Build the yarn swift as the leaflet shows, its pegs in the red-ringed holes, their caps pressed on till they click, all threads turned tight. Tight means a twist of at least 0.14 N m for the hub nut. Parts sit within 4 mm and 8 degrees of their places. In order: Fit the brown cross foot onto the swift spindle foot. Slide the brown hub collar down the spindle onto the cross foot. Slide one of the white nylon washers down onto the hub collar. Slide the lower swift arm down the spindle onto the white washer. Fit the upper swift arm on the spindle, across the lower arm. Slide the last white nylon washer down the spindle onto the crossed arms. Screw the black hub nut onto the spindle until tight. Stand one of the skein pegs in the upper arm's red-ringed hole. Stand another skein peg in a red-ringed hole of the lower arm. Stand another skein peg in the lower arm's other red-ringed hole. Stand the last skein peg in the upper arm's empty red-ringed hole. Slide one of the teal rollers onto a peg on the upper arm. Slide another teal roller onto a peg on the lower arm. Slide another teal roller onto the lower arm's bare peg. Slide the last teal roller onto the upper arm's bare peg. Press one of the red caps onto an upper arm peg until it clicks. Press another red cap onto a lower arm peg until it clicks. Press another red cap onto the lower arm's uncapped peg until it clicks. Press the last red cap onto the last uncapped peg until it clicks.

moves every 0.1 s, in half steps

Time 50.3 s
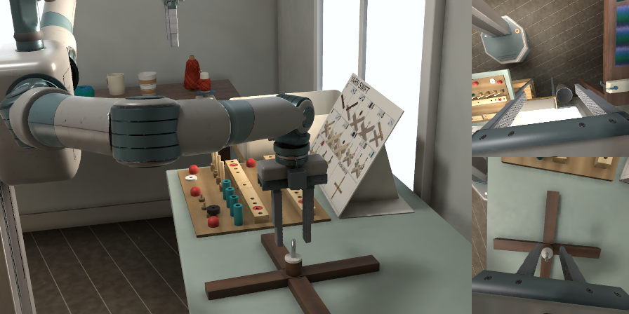C521 R522649528500600500598500519047e463568468 L444585755500600500482500598128e360532758

R506494642
R504500646
R504500646
R504500646e575484609
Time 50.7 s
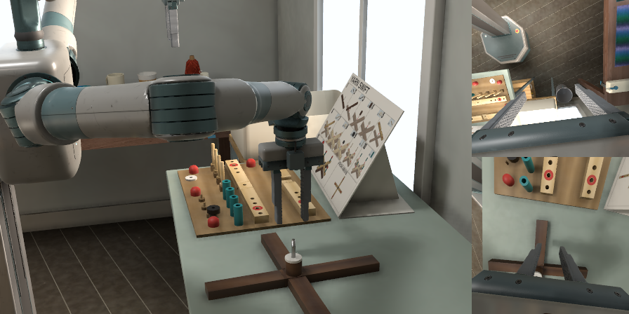C521 R523649551500600499598500519047e476564483 L444585755500600500482500598128e360532758

R505502648
R506502647
R505502648
R506502647
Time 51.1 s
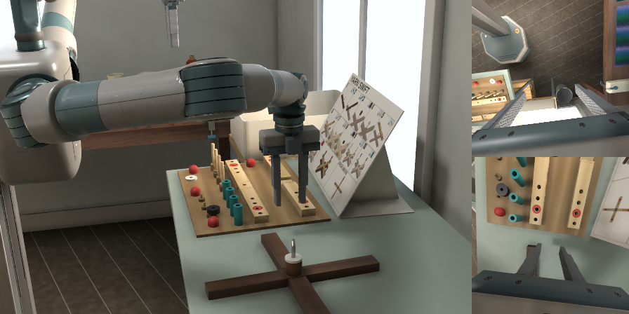C521 R524649575500600499598500519047e487562501 L444585755500600500482500598128e359532758

R506502647e550498630
R505502645
R505500645
R504502646
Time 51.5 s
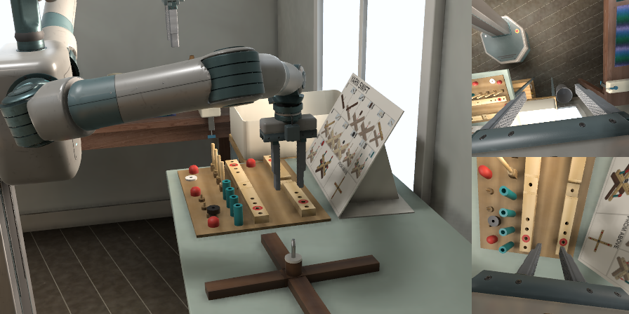C521 R525650596500600499598500519047e495562523 L444585755500600500482500598128e359532758

R505502645
R505502645
R506502642e510516640
R505506636e502518635
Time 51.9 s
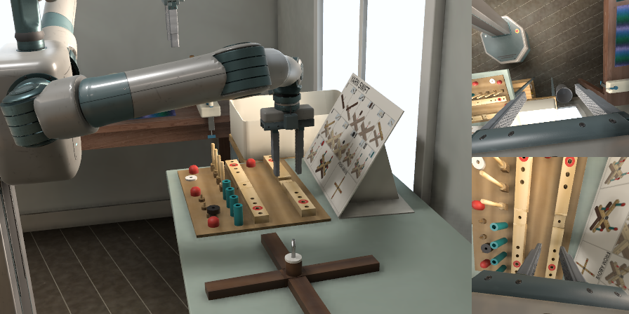C521 R526650623500600499598501519047e498565545 L444585755500600500482500598128e359532758

R502514612e498520617
R502528575
R500532539
R499524514
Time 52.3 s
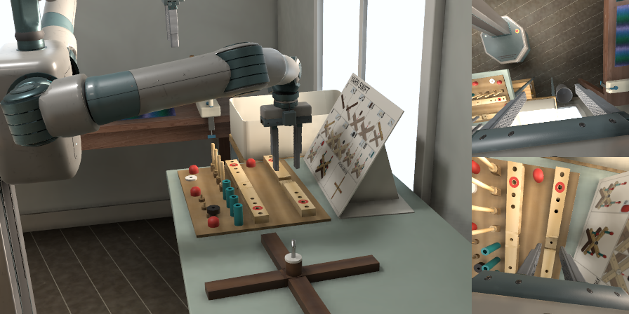C521 R527654638500600499598500519047e498568560 L444586756500600500482500598128e359532758

hold
R498502501
hold
hold
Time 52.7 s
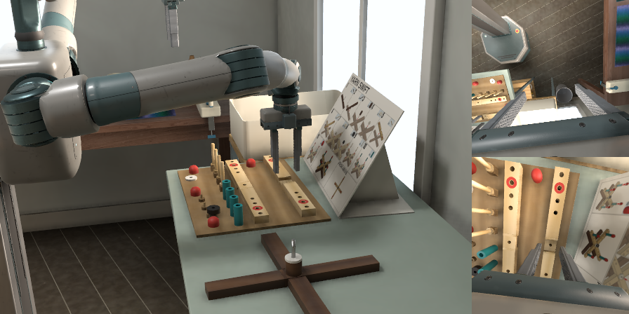C521 R527656639500600500598500519047e498569561 L444585755500600500482500598128e359532758

R499508498
R500516496
R500526496
R498532497
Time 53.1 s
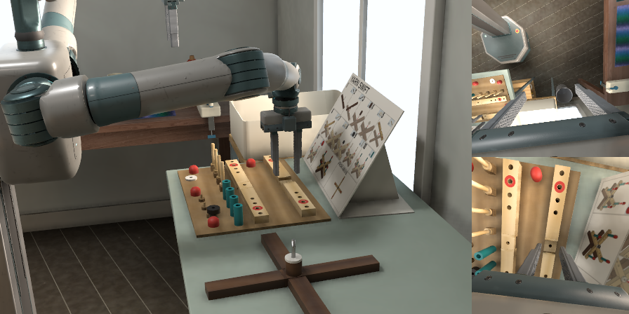C521 R527657639500600500598500519047e498570561 L444585755500600500482500598128e359532758

R499532498
R497530499
R499528498
R498526497
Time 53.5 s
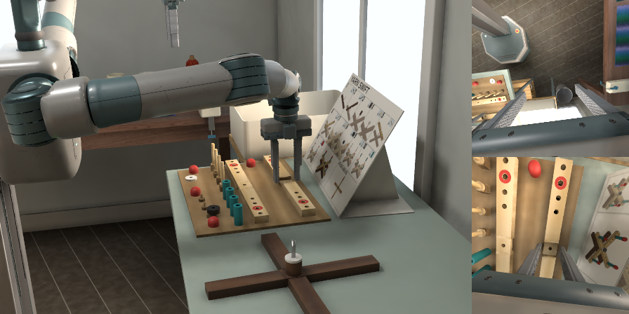C521 R527663639500600500598500519047e498574562 L444585755500600500482500598128e359532758

R498518497
R499512498
R499504498
hold
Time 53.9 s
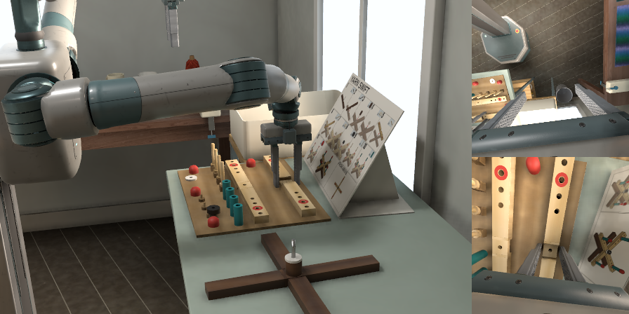C521 R527666639500600500598500519047e498575562 L444585755500600500482500598128e359532758

hold
R498498497500500500477
hold
hold
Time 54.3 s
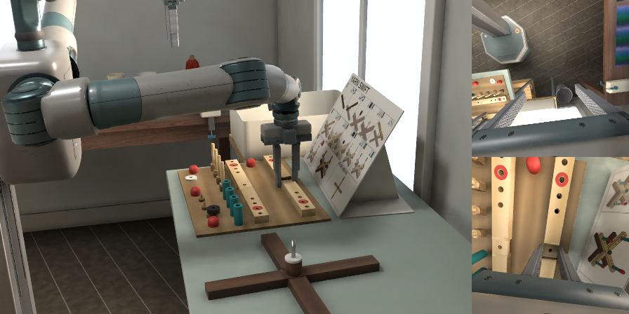C521 R527666639500600500598500519036e498575562 L444585755500600500482500598128e359532758

R499498498
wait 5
R498496497
hold
hold
R499476498
R499452494
R500428479
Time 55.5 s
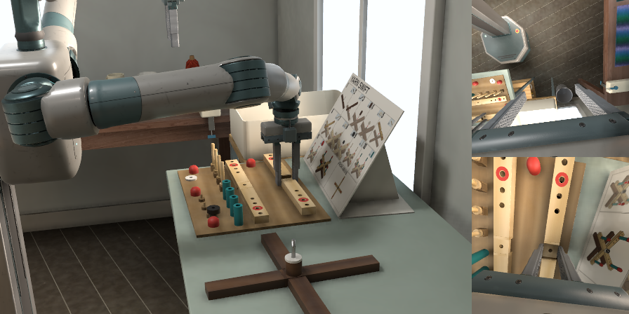C521 R527664639500600500598500519036e498574561 L444585755500600500482500598128e359532758

R497418455
R498428420
R499446387
R499462367501498502500e494468378
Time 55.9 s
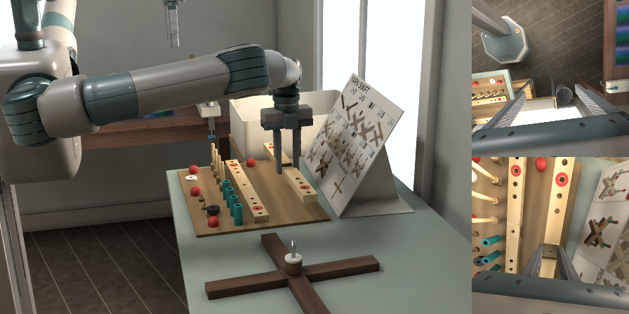C521 R527653631501600500598499519036e498566550 L444585755500600500482500598128e359532758

R499470359
R498470358
R498470358498498501500
R499470355
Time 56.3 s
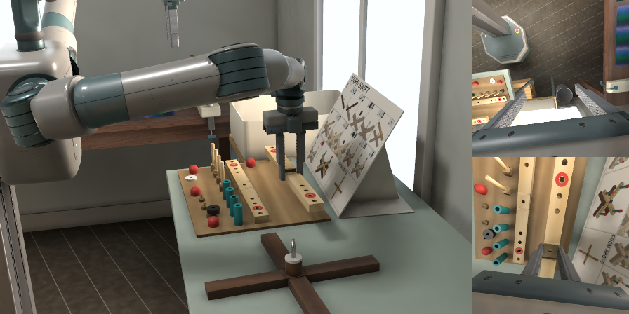C521 R528648606500600500598500520036e496562528 L444585755500600500482500598128e359532758

R500472357e465486379
R499472355e460486382
R499472355500498500500
R497472356
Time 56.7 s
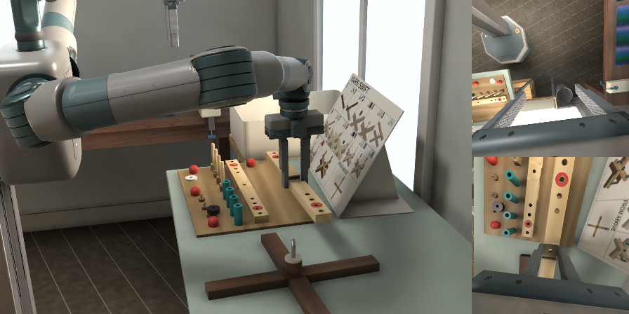C521 R528644586500600500598500521036e490560508 L444585755500600500482500598128e359532758

R498472358
R500470357
R500470357e439498403
R500472357498498501500
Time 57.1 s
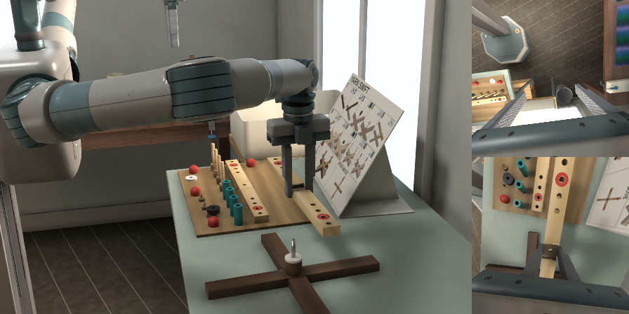C521 R528640560500600501598499522036e480560490 L444585755500600500482500598128e359532758

R498472358
R498472358
R498472358
R500476364e437512430
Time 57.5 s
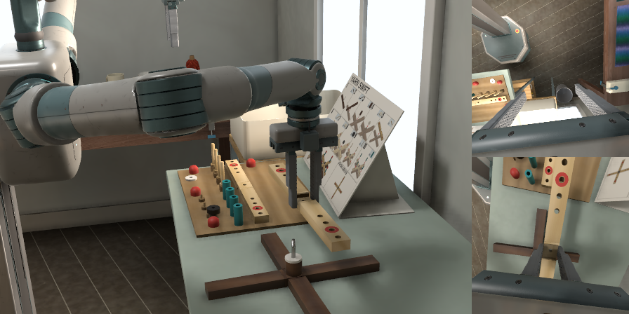C521 R528635537500600500597500523036e469562476 L444585755500600500482500598128e359532758

R500482375e443512441
R499502406499498498500e461512460
R498520441
R497522471
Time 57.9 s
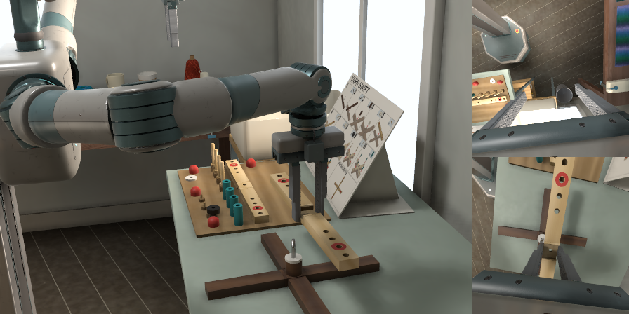C521 R529635520500600500597500524036e461564467 L444585755500600500482500598128e360532758

R498514489
hold
hold
hold
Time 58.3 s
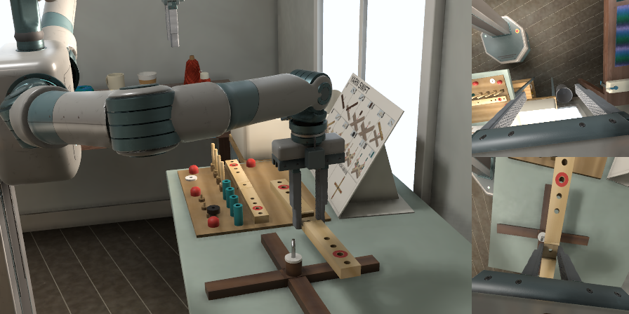C521 R529637519501600500597499524036e461565467 L444585755500600500482500598128e360532758

R487502501
R476508502
R467512503
R465514504
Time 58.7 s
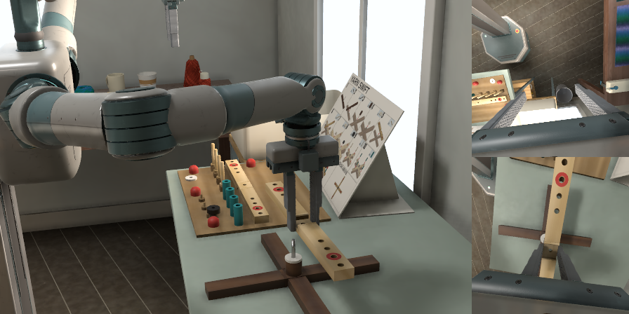C521 R525639519501600500597499524036e460565465 L444585755500600500482500598128e360532758

R470514504501502502500
R474514503
R483512503
R488512503
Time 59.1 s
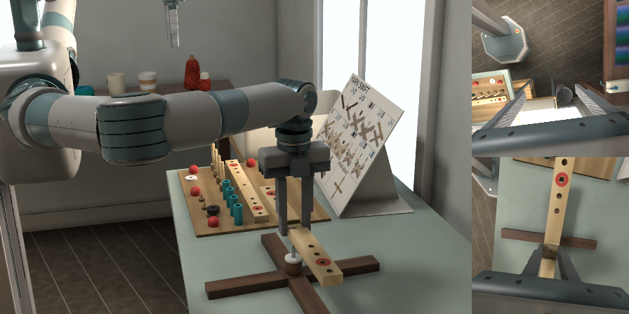C521 R522641520500600500597500523036e458567464 L444585755500600500482500598128e360532758

R493510500
R495510499
R497510499
R497510499
